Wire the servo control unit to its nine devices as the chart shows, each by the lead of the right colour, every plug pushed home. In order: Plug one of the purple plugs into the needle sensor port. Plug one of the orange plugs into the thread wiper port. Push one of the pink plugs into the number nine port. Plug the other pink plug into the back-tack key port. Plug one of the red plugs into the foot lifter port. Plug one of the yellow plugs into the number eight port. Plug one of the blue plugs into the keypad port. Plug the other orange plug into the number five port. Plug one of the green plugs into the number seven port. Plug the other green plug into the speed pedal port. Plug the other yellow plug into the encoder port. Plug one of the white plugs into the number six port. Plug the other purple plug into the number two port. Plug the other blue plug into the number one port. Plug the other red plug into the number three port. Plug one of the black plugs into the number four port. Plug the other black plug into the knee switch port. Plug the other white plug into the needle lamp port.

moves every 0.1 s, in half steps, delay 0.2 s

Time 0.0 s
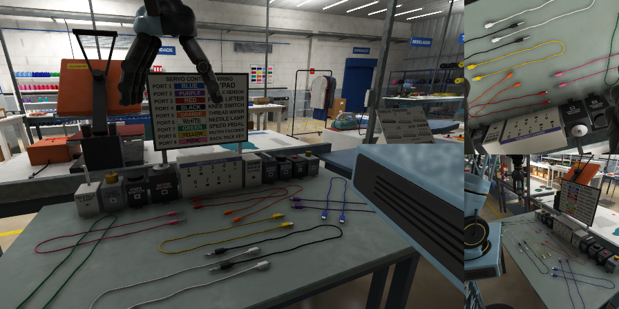C517 R471504371501600499400501503152t500408676i530590678m500590678r470590678e572383347

hold
B500500503
B501500509
B501500519
B502500529
R500500496 B502500539
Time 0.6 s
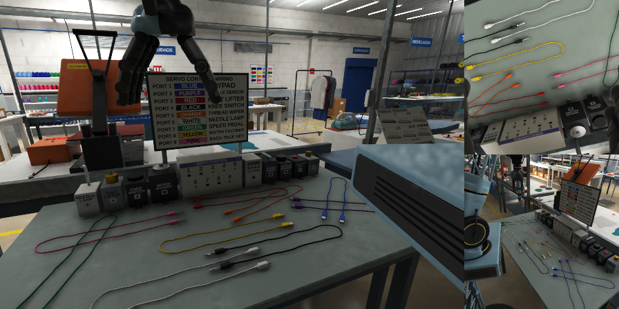C517 R469504368500600499400500500152t500408676i530590678m500590678r470590678e571383347

B503500548
R500500498 B503500555
B504500562
B504500568
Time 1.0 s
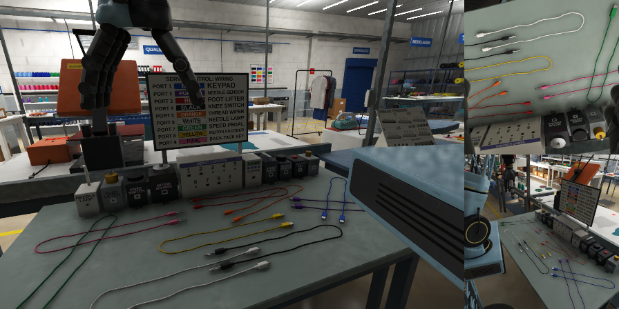C517 R460504350501600499401501487152t500408676i530590678m500590678r470590678e563383342

R500498498 B504500573
B504500577
B504500579
B505500580
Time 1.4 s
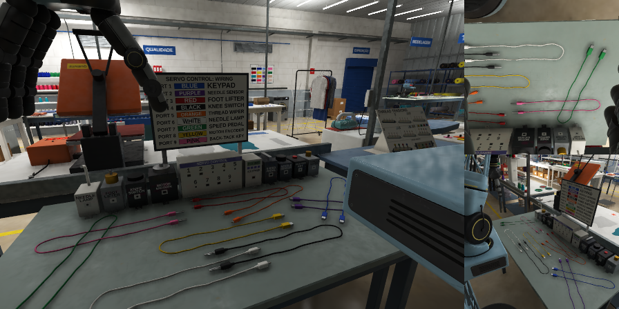C517 R451504319501600500406501467152t500408676i530590678m500590678r470590678e553383334

B505500580
B505500579
B504500575
B504500571
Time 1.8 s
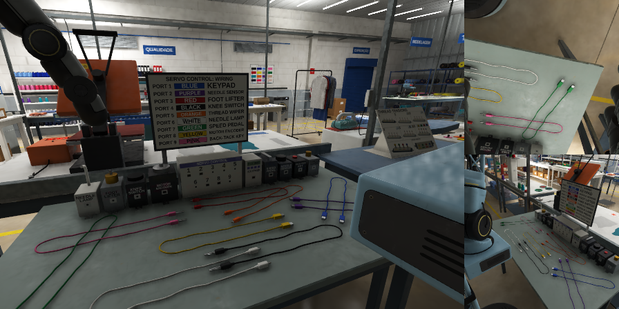C517 R448504289501600500414501449152t500408676i530590678m500590678r470590678e547383325

B504500566
B504500560
B503500553
R500500502 B503500544
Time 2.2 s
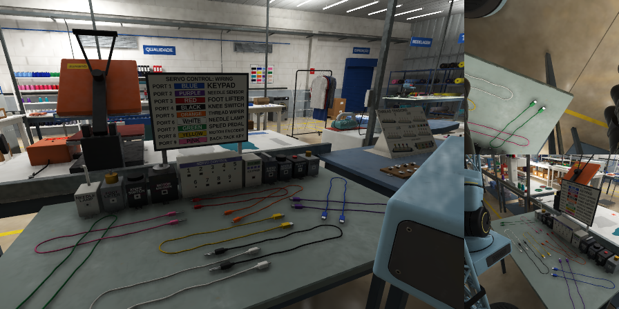C517 R452504255501600500428501431152t500408676i530590678m500590678r470590678e540383310

B502500535
B501500526
R500500502 B501500516
R500500504
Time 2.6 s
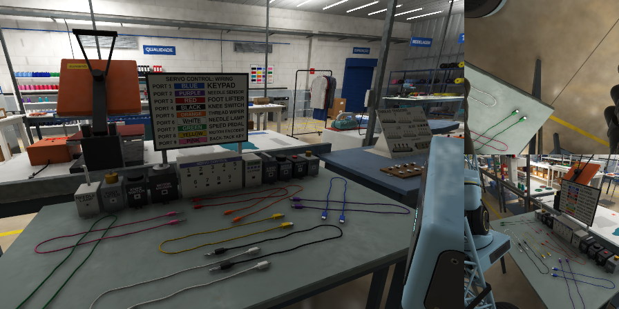C517 R456504240501600500435501424152t500408676i530590678m500590678r470590678e538383304

hold
hold
R502498498
hold
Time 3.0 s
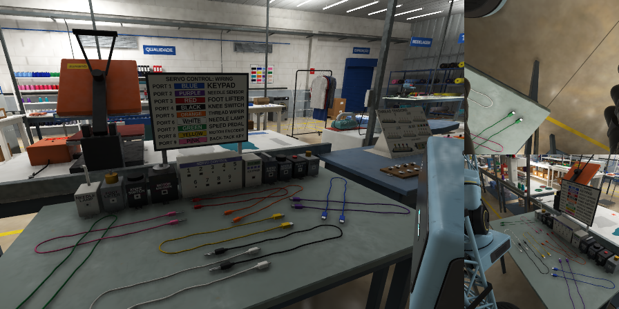C517 R457504239501600500436501423152t500408676i530590678m500590678r470590678e538383303

hold
hold
hold
R500498500
R500488500e500488500
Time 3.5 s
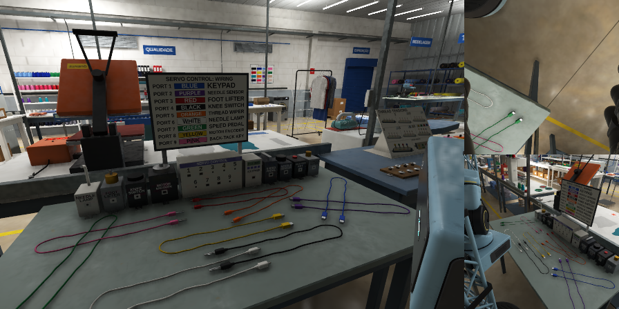C517 R457504238501600500436501423152t500408676i530590678m500590678r470590678e538383303

R500472500e500472500
R502456500e502458500
R502446502e504454501
R500448502e504454501
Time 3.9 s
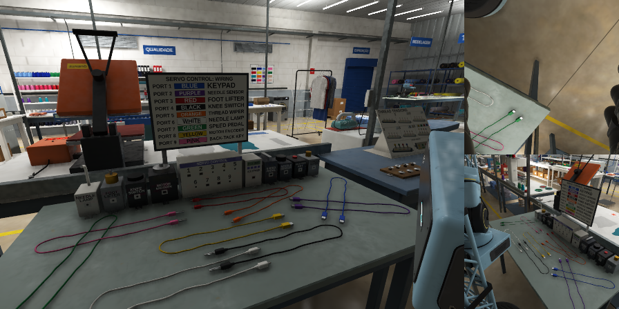C517 R457498238501600500436501423152t500408676i530590678m500590678r470590678e538378303

R500454500e500456500
R500460500e498458498
R500468500e496460499
R500482502e494474501
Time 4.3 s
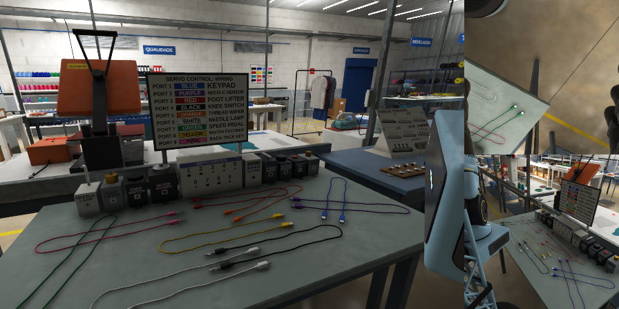C517 R457489238501600500436501423152t500408676i530590678m500590678r470590678e538371304

hold
hold
hold
hold
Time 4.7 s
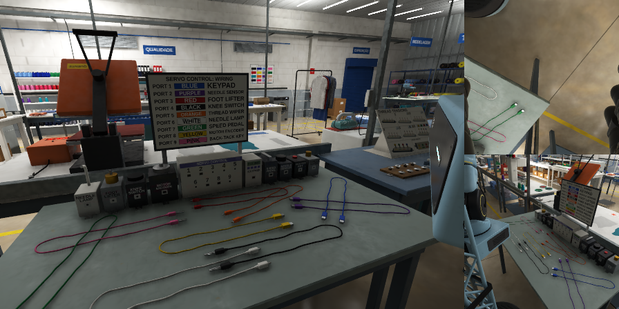C517 R457486239501600500436501423152t500408676i530590678m500590678r470590678e537366304

hold
R500500500i500505498r500505498
Ri500516492r500516492
Ri500522488r500522488
Ri500523486r500523486
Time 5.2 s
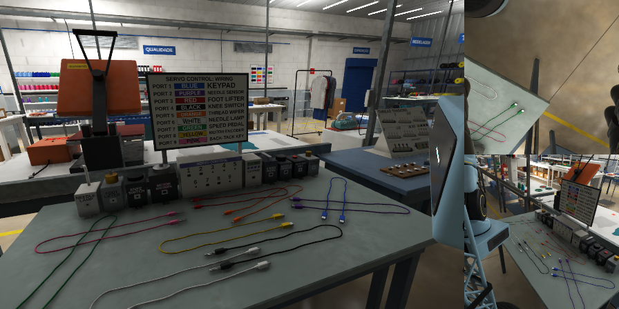C517 R457486239501600500436501423152t500408676i530591678m500590678r470591678e538366304

Ri500516489r500516489
Ri500513490r500513490
Ri500509493r500509493
hold
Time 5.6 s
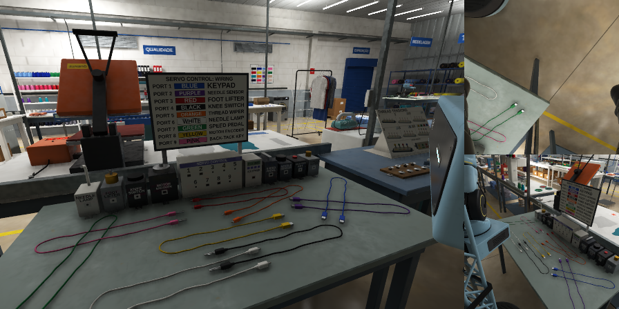C517 R457486238501600500436501423152t500407676i530618663m500590678r470618663e538366304

R500500502t500502500m500499500
R504506514t500505500m500495500
R506514530t500508500m500492500
R510524551t500510500m500490500
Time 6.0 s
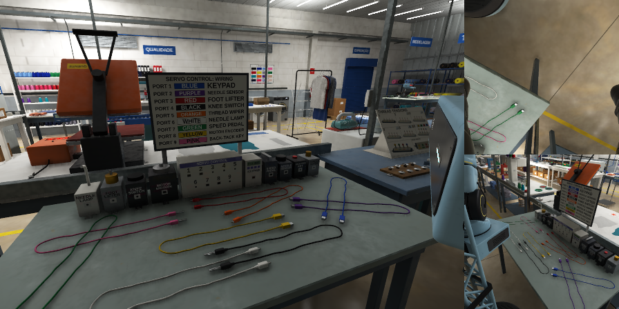C517 R457486239501600500436501423152t500409676i530625657m500589678r470625657e538366304

R514532569500498500500t500510500m500490500
R519540590500496500500t500509499m500490499
R521546604502494502500t500507499m500490499
R522552614502492502500t500506500m500490500
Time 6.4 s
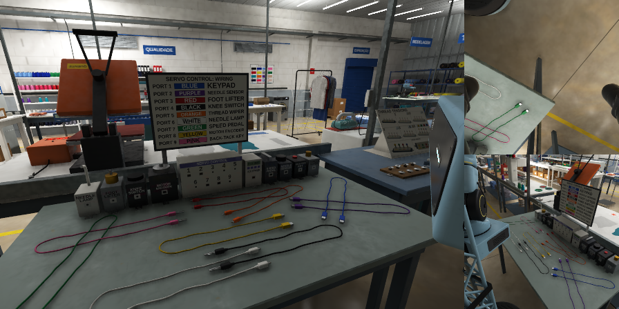C517 R459492250501600500437501422133t500420676i530625657m500577679r470625657e542364308

R524554614502490502500t500506500m500490500
R524556616502492502500t500507500m500489500
R524556616502492502500t500508500m500488500
R522554616502490502500t500508500m500488500
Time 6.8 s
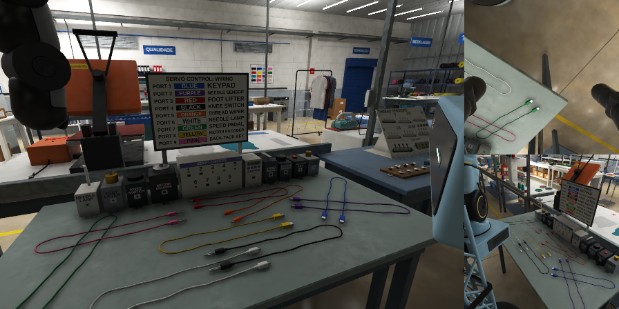C517 R464503273499600501442500419113t500427676i530625657m500564678r470625657e546362315

R522554616502490502500t500509500m500488500
R524554616502490502500t500509500m500489500
R524554616502490502500t500509500m500489500
R524554616502488502500t500509500m500489500
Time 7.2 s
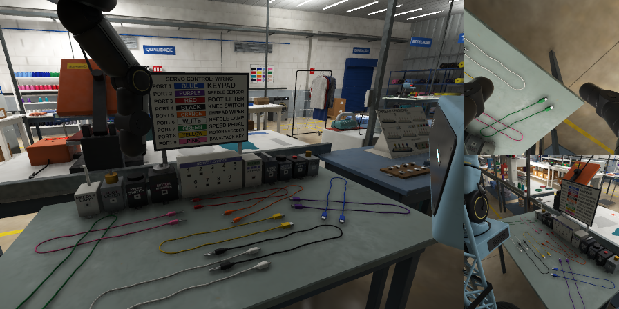C517 R468515298498600501447500415090t500436676i530625657m500550678r470625657e547363323

R524554616502488504500t500509500m500488500
R528552615502488504500t500509500m500488500
R538550614502488504500t500510500m500488500
R548546611502488504500t500511500m500488500
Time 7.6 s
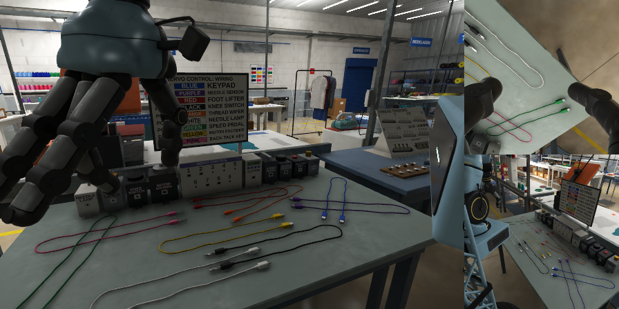C517 R473525319497600501454500411070t500445676i530625657m500538678r470625657e546364331

R560542608504490501500t500512500m500495500
R569536604504488501500t500512500m500495500
R577534599502488504500t500512500
R581532599502488504500t500512499
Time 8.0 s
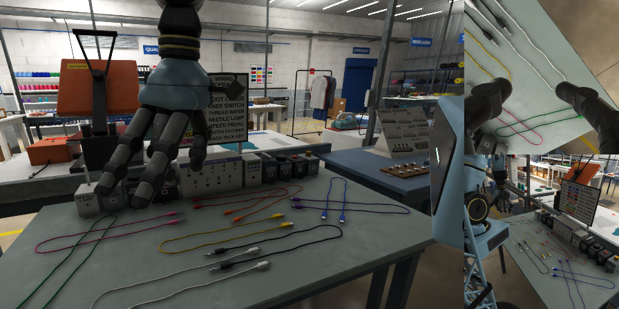C517 R484536344494600502463500407044t500458676i530625657m500525678r470625657e549367344

R581530599502488504500t500512499
R580532597502488502500t500506498i500498501m500490497r500498501
R582532597502488502500t500501500i500499500m500499500r500499500
R582530597502490502500t500502500i500500499m500502500r500500499
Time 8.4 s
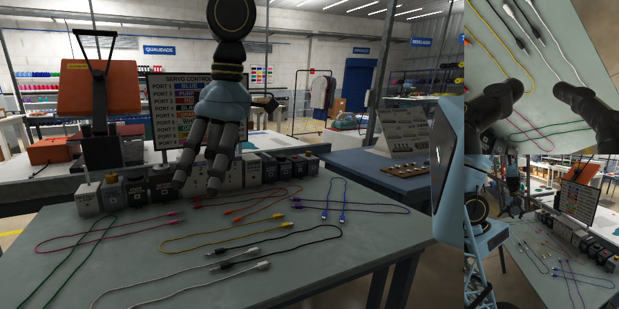C517 R500542365491600502472499404028t500471676i530625657m500522678r470625657e557369357

R580530593502490502500t500503499i500501500m500498499r500501500
R573528590502490502500t500500501i500501499m500503501r500501499
R571528588502490502500t500502501m500502501
R571526586502490502500t500503499i500498502m500496499r500498502
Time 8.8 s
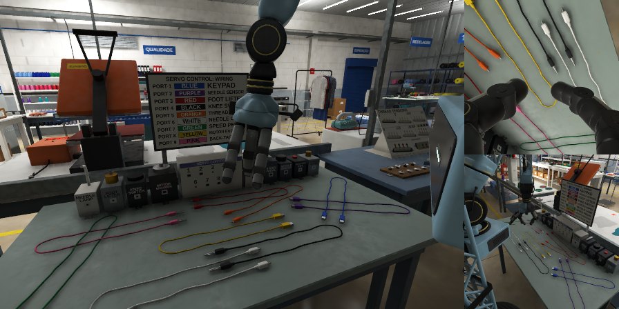C517 R517549384490599502480500402022t500474675i530625657m500519677r470625657e568374371

R573526584502490502500t500502500i500501500m500501500r500501500e554526550
R571526586500492502500e552526544
R571528584500492502500m500504501e562530547
R571528586502492502500e577536551
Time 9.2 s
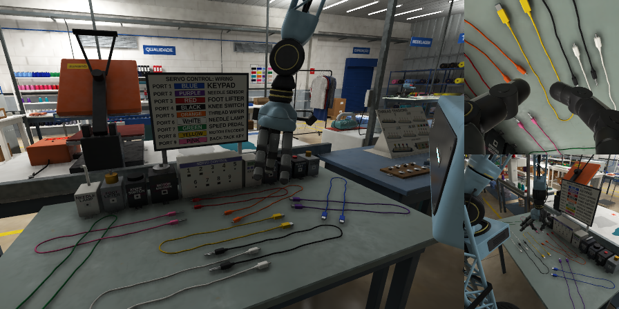C517 R532555402488599501488500401021t500475675i530625657m500519677r470625657e581380383

R575528587502490502500e589542552
R575530589502492502500
R578534593500492502500
R578540593500492502500
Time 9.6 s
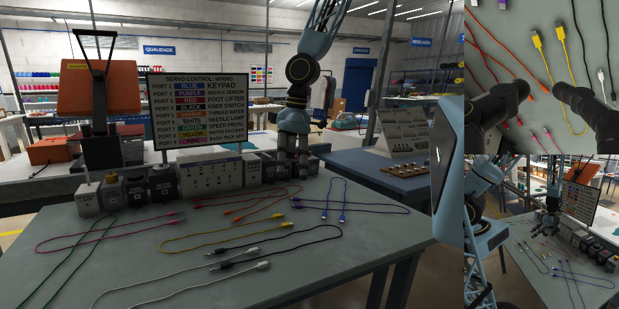C517 R547561420486599500495500400024t500475676i530625657m500522678r470625657e600389394

R571558586502492502500
R558576576502494502500
R539584554502494500500
R524582535
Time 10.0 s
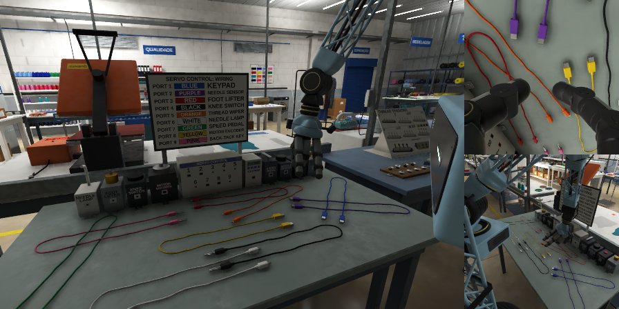C517 R560569437485599499500499400024t500475676i530625657m500522678r470625657e615399402

R512568519502498500500
R503550510
R502528504
hold
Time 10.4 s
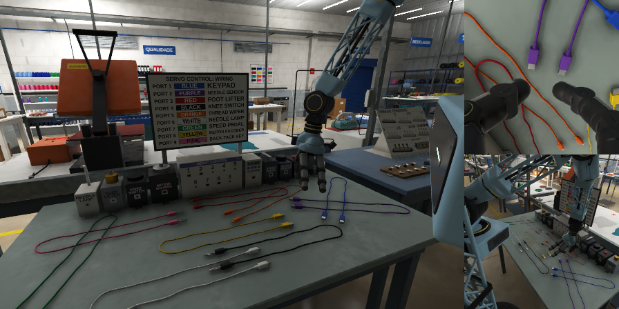C517 R566586445484599499503499400024t500475676i530625657m500522678r470625657e619415411

hold
hold
R500512502
R499528506
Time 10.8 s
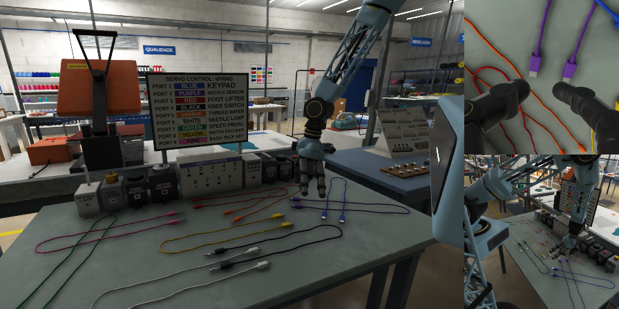C517 R567589446484599499503500400024t500475676i530625657m500522678r470625657e618417413

R499544508500502500500
R501550508
R500554504
R501548506
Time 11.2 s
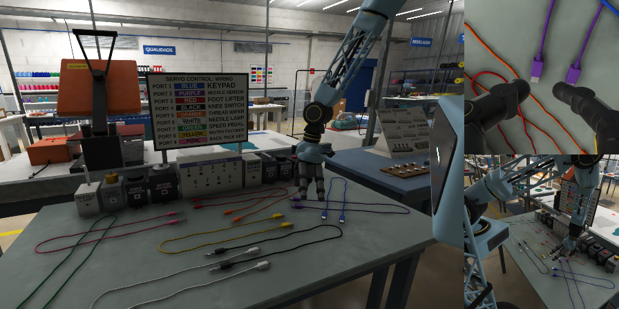C517 R567594447484599499503500400024t500475676i530625657m500522678r470625657e617421416

R500538502
R500524500
R500512500
hold
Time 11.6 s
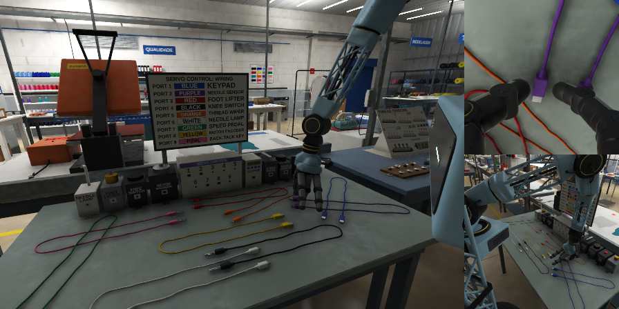C517 R567605448484599499502500400024t500475676i530625657m500522678r470625657e614430420

hold
hold
Rt500503500m500497500
Rt500504500m500495500
hold
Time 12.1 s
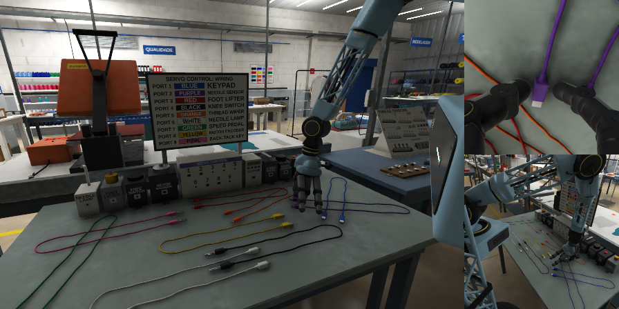C517 R567606448484599500502500400023t500476676i530625657m500522678r470625657e613430421

R500500498t500504500m500495500
Rt500504500m500495500
Rt500504500m500495500
Rt500504499m500493498
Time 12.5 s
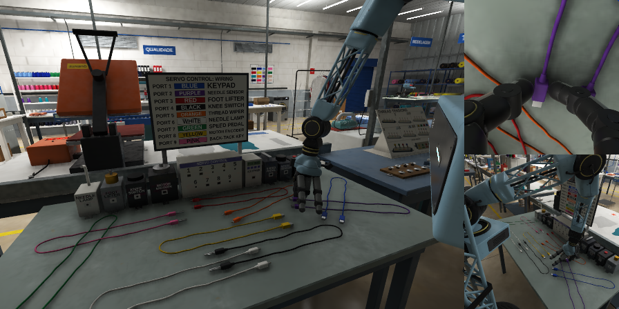C517 R567606448485599500502500400015t500479676i530625657m500517678r470625657e613430420

Rt500514494i500497503m500478490r500497503
Rt500524488i500493506m500465479r500493506
Rt500527486i500492507m500462476r500492507
Rt500527486i500492506m500462477r500492506
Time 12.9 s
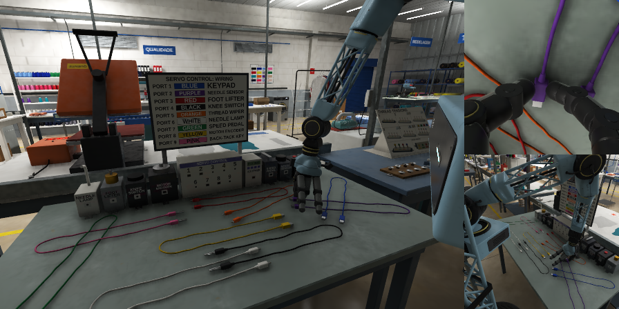C517 R567606448485599500502500400010t500481676i530623658m500514678r470623658e613430420

Rt500527487i500492506m500462478r500492506
Ri500492506r500492506
Ri500492505r500492505
hold
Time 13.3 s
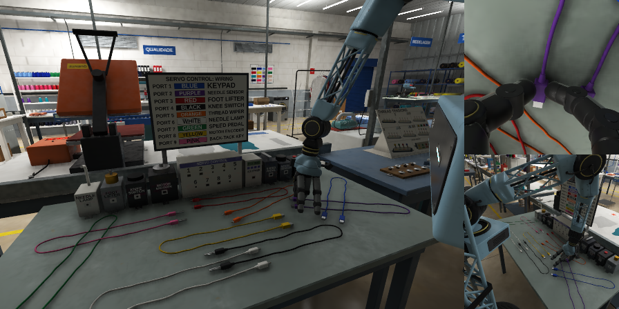C517 R567606448485599500502500400008t500482675i530612667m500513677r470612667e613430420

hold
R500484500i500494503r500494503
R500466502500502500500i500493504r500493504
R503448512500512500500
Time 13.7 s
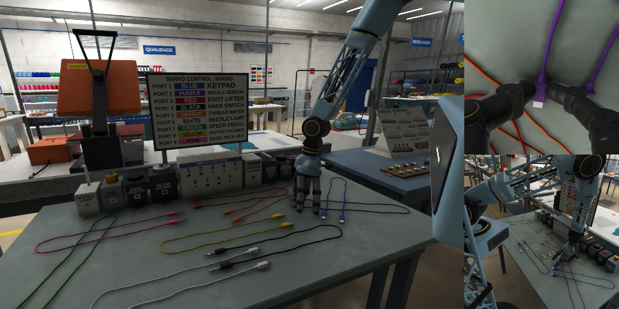C517 R567605448485599499502500400008t500482675i530605671m500513677r470605671e613430420

R505442522500524500500i500494503r500494503
R509446537500540500500
R510458547500552502500
R513470553500558502500
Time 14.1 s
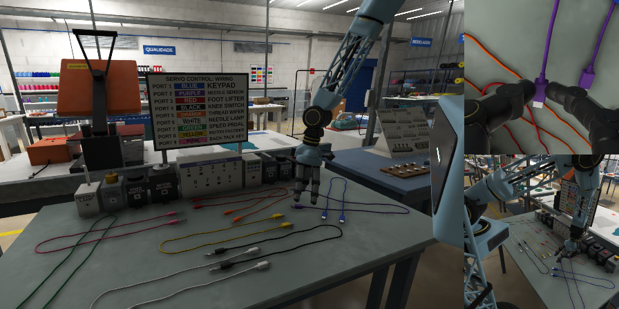C517 R568594452485599503486500401008t500482675i530597675m500513677r470597675e614421416

R513480555500560500500i500498501m500463479r500498501
R509490555500560500500
R509498555500560500500
R507506558500560500500
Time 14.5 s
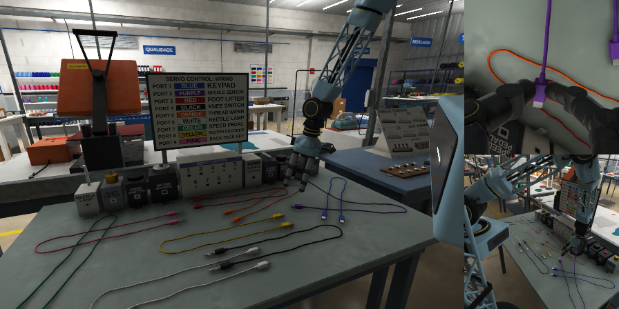C517 R570589462486599508450500413009t500482675i530596676m500514677r470596676e611417415

R501514560500558500500
R495524561502550500500
R493528559502540498500
R490524552502524498500
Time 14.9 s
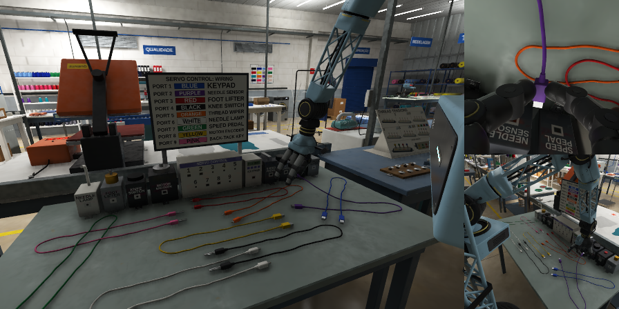C517 R571592476491599513416499445009t500482675i530595676m500514677r470595676e600421418

R489516542e475528513
R493508523e489516507
Re494506503
hold
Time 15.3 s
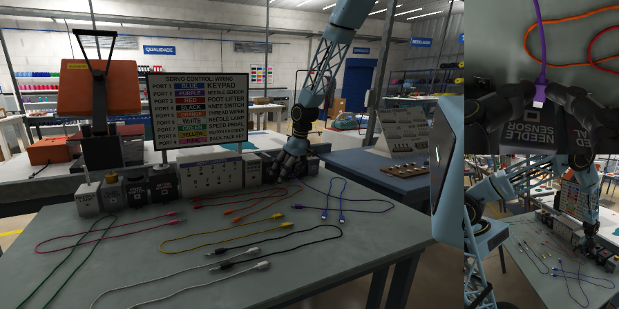C517 R570596485493599514411500454009t500482675i530595676m500514677r470595676e595426420

hold
Ri500508496r500508496
Ri500516491r500516491
Ri500516491r500516491
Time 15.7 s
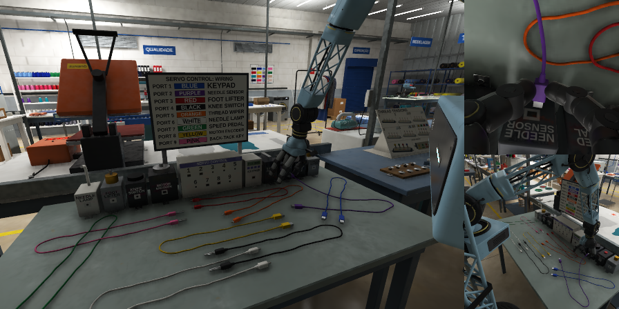C517 R569596485493599514411501454009t500482675i530595676m500514677r470595676e594427421

Ri500516490r500516490
Ri500515489r500515489
Ri500512491r500512491
Ri500508493r500508493
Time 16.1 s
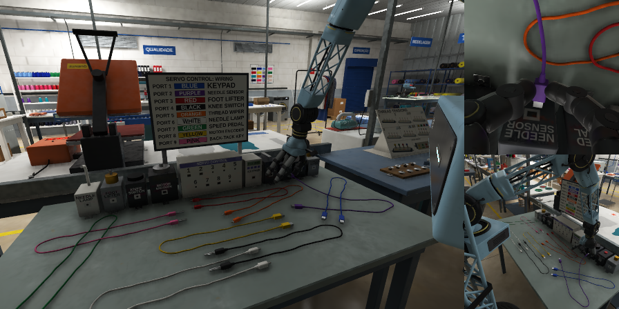C517 R569596485493599514411501454009t500482675i530615665m500514677r470615665e594427421

Ri500505495r500505495
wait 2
R500500502500500498500
R499500508501500492500
R496500515503502488500
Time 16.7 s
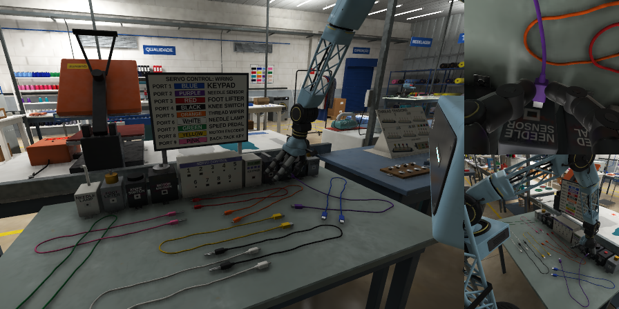C517 R569596485493599514411501454009t500482675i530622659m500514677r470622659e594427421

R494500517503502488500
R496500517
R498500516
R496500515
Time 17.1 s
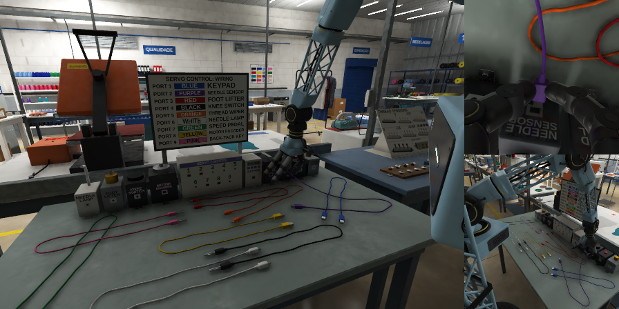C517 R569596488500599515411508455009t500482675i530622659m500514677r470622659e585428421

R494500515
R495500511
hold
hold
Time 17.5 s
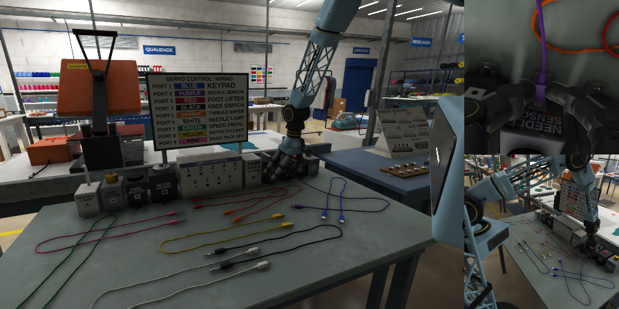C517 R568597491501599515411508455008t500482675i530622659m500514677r470622659e584429421

hold
R497500506502498500500
R496500513504494501500
R494500517506490501500
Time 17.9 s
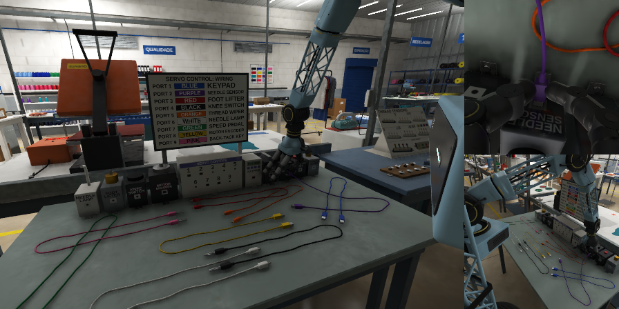C517 R568596491501599515411508455008t500482675i530622659m500514677r470622659e584429421

R494500517506490501500
R492498517504492501500
hold
hold
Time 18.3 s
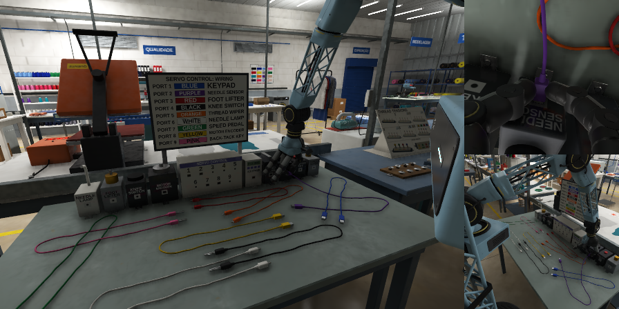C517 R568597492500598518414509450008t500482675i530622659m500514677r470622659e585430422

R493500509504506503500
R497500504504512503500
R497498504504510503500
R497498506502504502500
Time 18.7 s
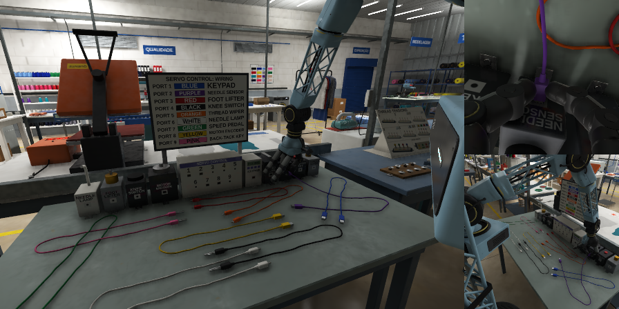C517 R568597492499598519412508453008t500482675i530622659m500514677r470622659e585429421

R497500506
hold
hold
R495498511
R494498515
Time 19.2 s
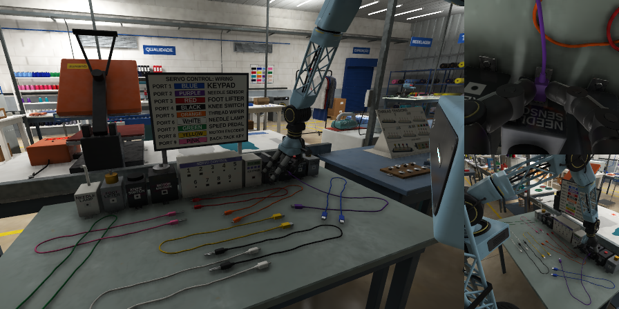C517 R568597492499598519411508455008t500482675i530622659m500514677r470622659e584429421

R492500519
R491500521
Ri500506495m500467483r500506495
R492498517m500476489
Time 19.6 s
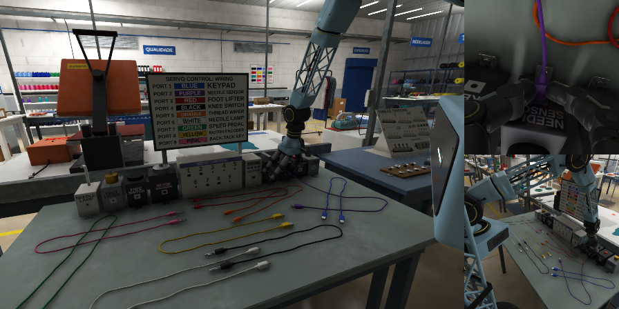C517 R568597493499598519412508454008t500482675i530622659m500514677r470623659e585430422

Ri500504496
Ri500500499
hold
Rr500502497
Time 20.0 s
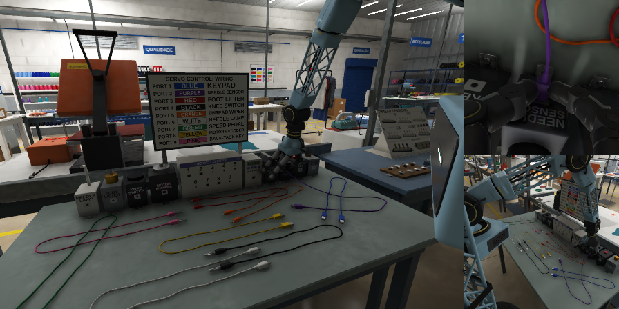C517 R568597493499598519412508454009t500485674i530627655m500517678r470626655e585430422

hold
R492498513t500518492i500500501m500479492r500499501
R495496505t500506498m500493498r500499502
R498490496t500499500i500499500m500499500
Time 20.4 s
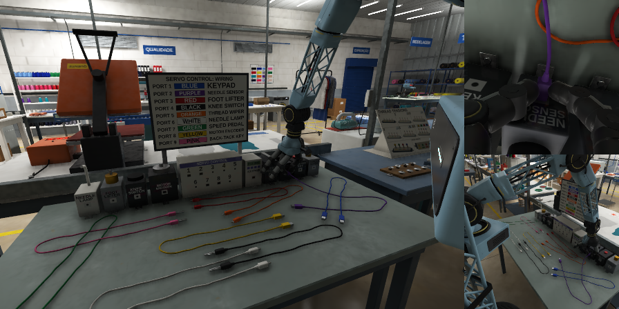C517 R568597493499598519412508454009t500485674i530625655m500517678r470626655e585430422

R504476481i500501499m500500499r500501500
R512464464500498502500t500499500i500501499m500501500r500502498
R521462445500486502500t500496500i500500499m500503500r500501499
R523470427498472500500t500493501i500498502m500505500
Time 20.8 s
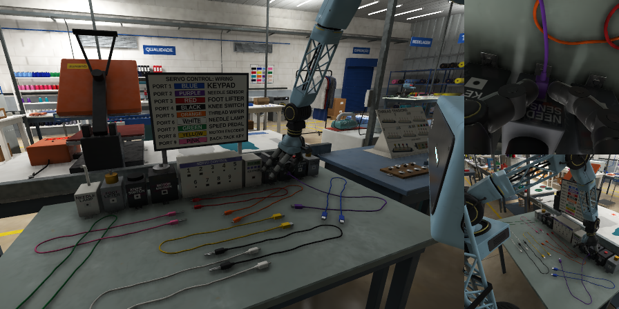C517 R568592490498598520412508454010t500484674i530627655m500517678r470626656e585424419

R499478411498460500500t500493501m500504500r500499500
R464486404498450500500t500494501r500499501
R429494412496442500500
R408500427496436500500r500503497
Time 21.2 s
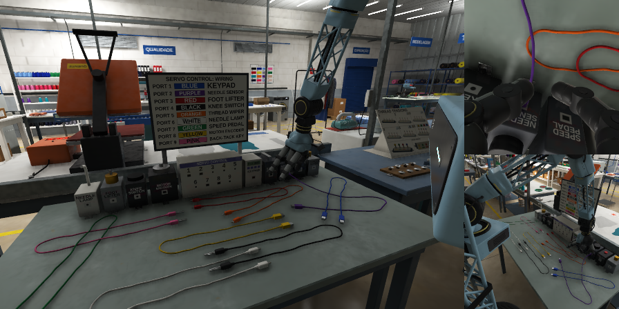C517 R569587475494598519424508435020t500478675i530626656m500521678r470624657e591416415

R402502438496436500500r500501499
R400504442496436500500
R402504443496436500500r500502498
R403502445496436500500r500502498
